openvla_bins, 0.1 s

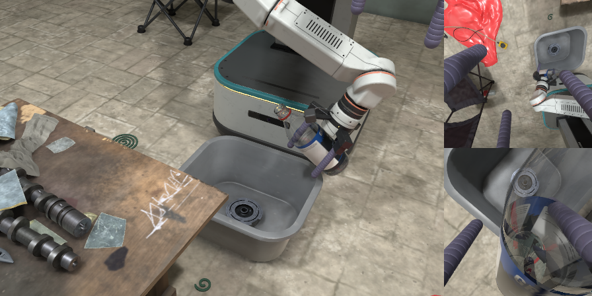R 220 25 1018, -44 70 55, -79 -60 13, 100. L 237 -166 514, -3 78 63, -88 -32 36, 116. Camera 890, 3 -78 -63

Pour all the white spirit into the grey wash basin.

131 129 129 128 131 124 213 128 128 128 128 128 128 255
